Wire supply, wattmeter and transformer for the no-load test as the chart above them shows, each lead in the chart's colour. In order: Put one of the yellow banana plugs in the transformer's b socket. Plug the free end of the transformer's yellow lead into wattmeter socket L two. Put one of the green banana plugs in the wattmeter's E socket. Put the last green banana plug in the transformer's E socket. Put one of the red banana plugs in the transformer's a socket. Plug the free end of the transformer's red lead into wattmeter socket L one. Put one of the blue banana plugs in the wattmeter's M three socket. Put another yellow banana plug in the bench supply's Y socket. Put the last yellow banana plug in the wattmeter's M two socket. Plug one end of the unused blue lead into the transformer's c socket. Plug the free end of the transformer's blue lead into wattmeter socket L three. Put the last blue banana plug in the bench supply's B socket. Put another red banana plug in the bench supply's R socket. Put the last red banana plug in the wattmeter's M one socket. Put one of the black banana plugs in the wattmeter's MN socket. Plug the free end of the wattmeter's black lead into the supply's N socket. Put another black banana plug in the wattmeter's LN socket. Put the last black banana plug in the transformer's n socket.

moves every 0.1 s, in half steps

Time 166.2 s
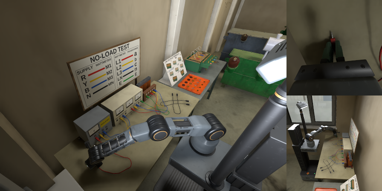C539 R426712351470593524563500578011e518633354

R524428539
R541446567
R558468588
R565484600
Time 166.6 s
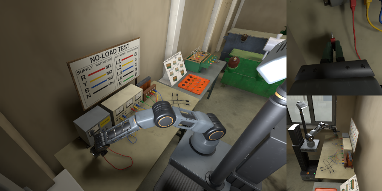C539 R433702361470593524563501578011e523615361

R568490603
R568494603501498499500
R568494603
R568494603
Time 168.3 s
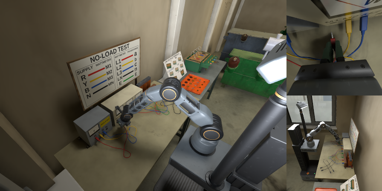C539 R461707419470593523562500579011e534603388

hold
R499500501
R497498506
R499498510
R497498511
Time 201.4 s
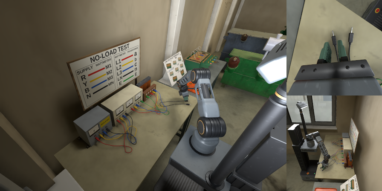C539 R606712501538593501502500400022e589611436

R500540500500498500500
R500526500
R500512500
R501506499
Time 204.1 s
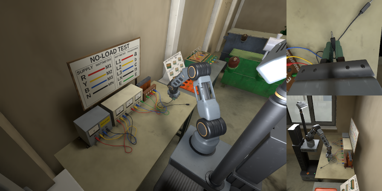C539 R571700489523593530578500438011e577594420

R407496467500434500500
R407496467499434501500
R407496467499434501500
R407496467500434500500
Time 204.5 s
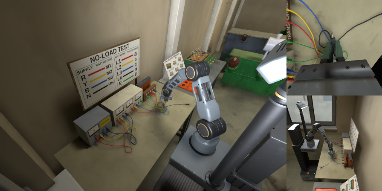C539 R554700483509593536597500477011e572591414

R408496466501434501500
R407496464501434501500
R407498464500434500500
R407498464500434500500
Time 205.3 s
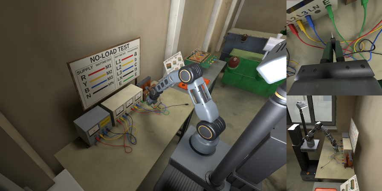C539 R512699468474593527571499571011e562591408

R424542502500466500500
R448542511499482501500
R472530512499494501500
R489516509
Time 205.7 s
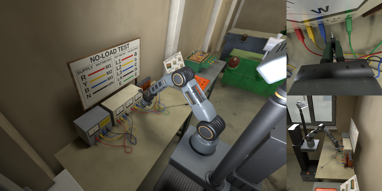C539 R502707470471593523562500579011e555599413

R495508506500500500500
hold
hold
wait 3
R500500503
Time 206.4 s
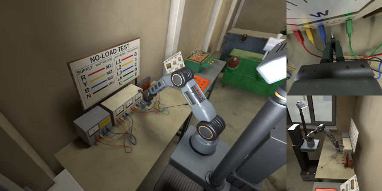C539 R502707470471593523562500579011e554601414

R499498507
R499498510
R499498510
R499498510
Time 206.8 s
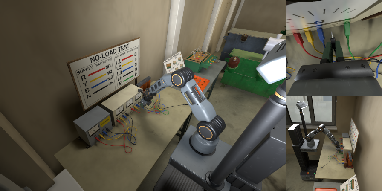C539 R501707472471593523562500579011e554601415

R497498511
R496498510
R495500509
R493500507
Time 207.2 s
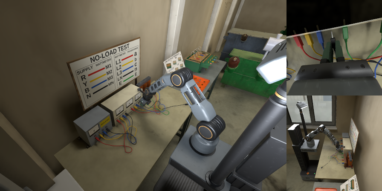C539 R500707474471593523562500579011e554602416

R493500507
R492500506
R490498507
R489498509
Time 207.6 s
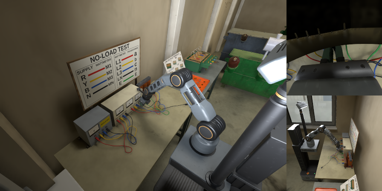C539 R499707475471593523562500579011e553603416

R489502509
R489502509
R489500509
R488502510
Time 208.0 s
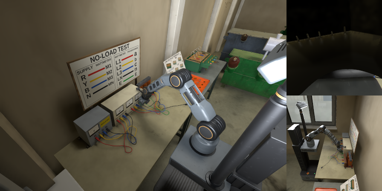C539 R498707476471593523562500579011e552604417

R486502512
R483502512
R482502513
hold
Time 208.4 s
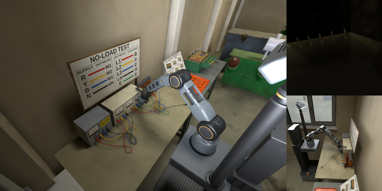C539 R497707477472593522562500579011e552606417

R486502512
hold
hold
R493500504
R500500500503500503511
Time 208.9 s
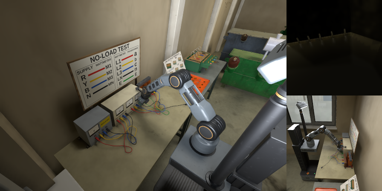C539 R497707477472593522562500579011e552605417

R501498499
hold
hold
R501498499
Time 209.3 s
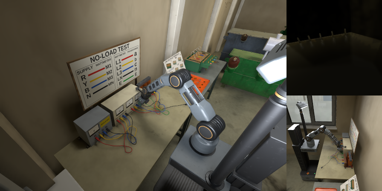C539 R497706477471593523562500579022e552605417

hold
R503496500
R508480494
R519460488500502500500
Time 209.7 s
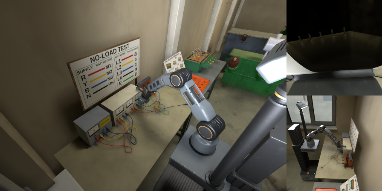C539 R498703476471593523562500579022e553603416

R541450483500510500500
R560454486500522500500
R575470497499540501500
R584490508499554501500
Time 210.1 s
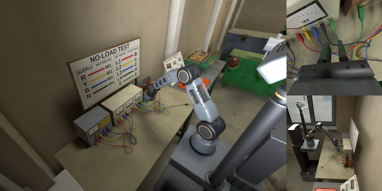C539 R512695474476593529577500563022e560593410

R590502516500560500500
R591504517500562500500
R592504516499564499500
R592502519499564499500
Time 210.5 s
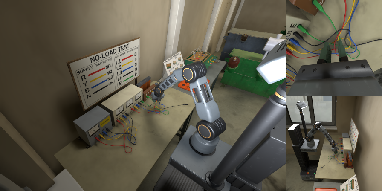C539 R531696478491593536597500523022e566590409

R592504519500564500500
R592504516500564500500
R592504516499564499500
R592502516500564500500
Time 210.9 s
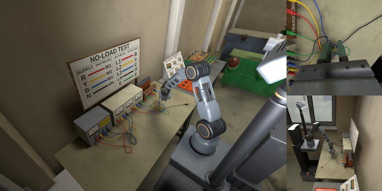C539 R551697481509593536597500476022e571589411

R592504516500564500500
R592504516499564499500
R592504516499564499500
R592502513501564499500
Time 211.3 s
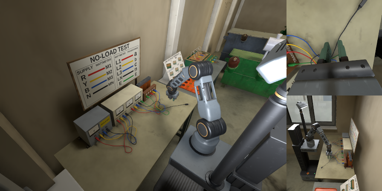C539 R571697484524593528576500434022e576590414

R591502512501562499500
R589504513500562500500
R589506513499562499500
R588508512499562499500
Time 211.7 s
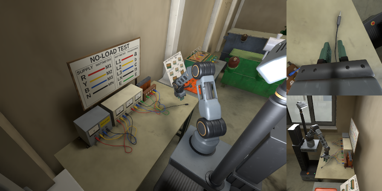C539 R590698487534593514538500408022e583593419

R581514510500556500500
R567522508500546500500
R543526504500530497500
R520526502501516499500
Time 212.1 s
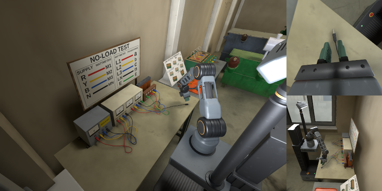C539 R602703488537593503509500400022e588598426

R507516501
R503508500500502500500
hold
hold
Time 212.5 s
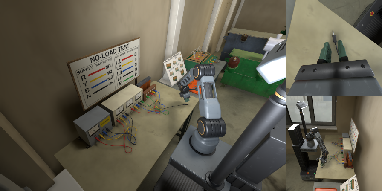C539 R603705488537593503507500400022e588599427

hold
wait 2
R501516501500498500500
R501534501500494500500
R501548501500492500500
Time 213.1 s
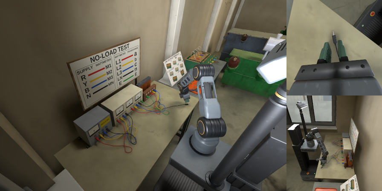C539 R603707488537593503509500400022e588601429

R500550500500494500500
R501540499
R501526499
R500512500
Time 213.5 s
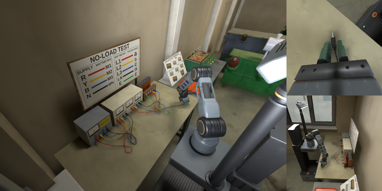C539 R603717488537593504512500401022e588606432

R500506500
hold
hold
R500500500500500500478
hold
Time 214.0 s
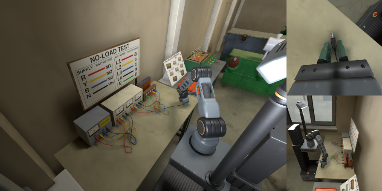C539 R603717489537593504512500401022e588606433

hold
hold
hold
hold
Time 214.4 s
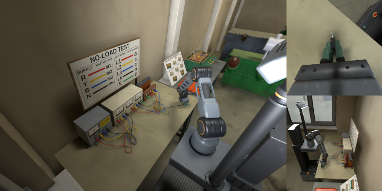C539 R603717489537593504512500401011e588606433

hold
hold
R499472501
R496444502500496500500
R482428502500482500500
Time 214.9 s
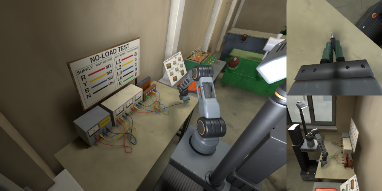C539 R603710489537593506515500401011e588603430

R468430502500468500500
R449450507500452500500
R435476510500438500500
R428492512500432500500
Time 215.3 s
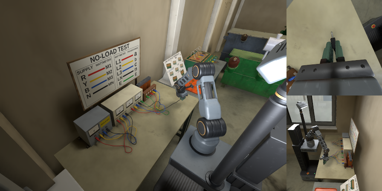C539 R591701490532593519551500414011e585595423

R425494512500430500500
R425496509500430500500
R424496508500430500500
R424496508501430501500
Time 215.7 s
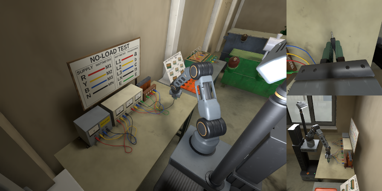C539 R577700492521593531584499445011e580593420

R424496508501430501500
R425496506500428500500
R425496506500428500500
R427496508500430500500
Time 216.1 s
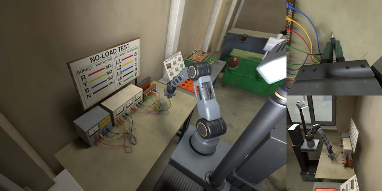C539 R559699494500593538600500501011e577593418

R425496506500430500500
R425496506500430500500
R427496505500430500500
R425500504500430500500
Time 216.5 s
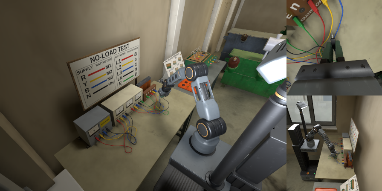C539 R542699495481593532586500550011e574595420

R425504506500432500500
R427522516500444500500
R431540523500460500500
R452542521500480500500
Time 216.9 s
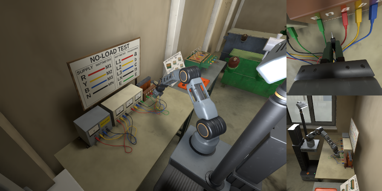C539 R527704499471593523563500578011e568604426

R473530513
R490516507500498500500
R496508504
hold
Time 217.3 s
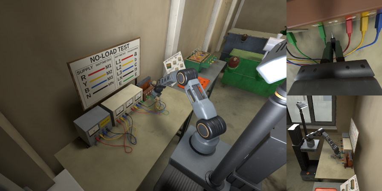C539 R525707500471593523562500579011e566608428

hold
R500500500
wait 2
R500500503
R499498507
R499498510
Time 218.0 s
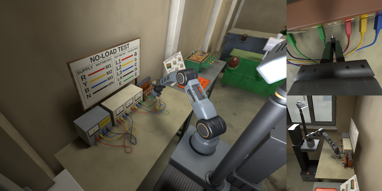C539 R525707501471593523561500579011e566609429

R499498510
R497498511
R496498510
R497498509
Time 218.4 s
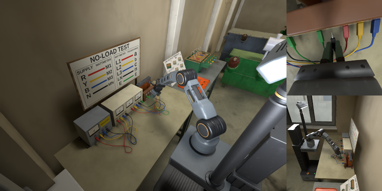C539 R524707503471593523562500579011e566610430

R495498509
R493498507
R492500506
R490500507
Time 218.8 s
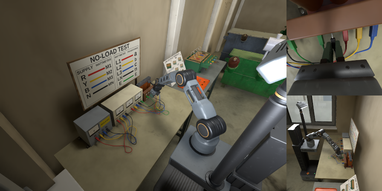C539 R523707505471593523562500579011e565611430

R490500507
R490500507
R490500507
R489500509501500501500
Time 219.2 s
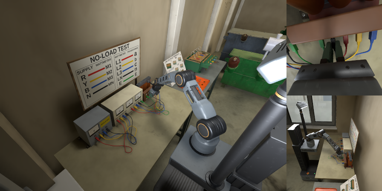C539 R521706506471593523562500579011e565613431

R489500509
R488500510
R486500512
R485502513
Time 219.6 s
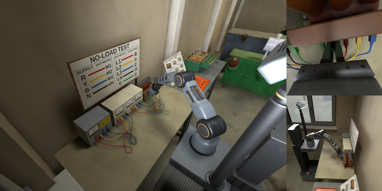C539 R520706507471593522561500579011e564614431

R483502515
R486500512
hold
hold
R493500504
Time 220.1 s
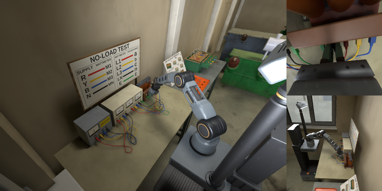C539 R520706507471593522561501579011e564615432

R500500500503502503511
R501498499
R501498499501500501500
hold
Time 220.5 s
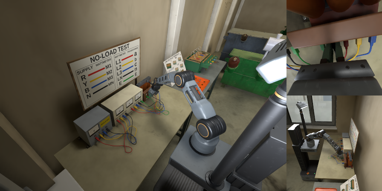C539 R520706507471593523562500579011e564614431

R501498499
hold
R503498500
R508478494
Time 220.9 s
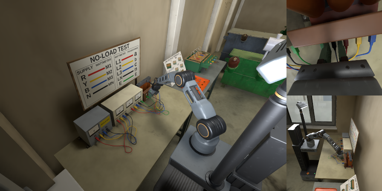C539 R520706507470593523562500579022e564614431

R518456484
R534438461
R548432435
R550436415
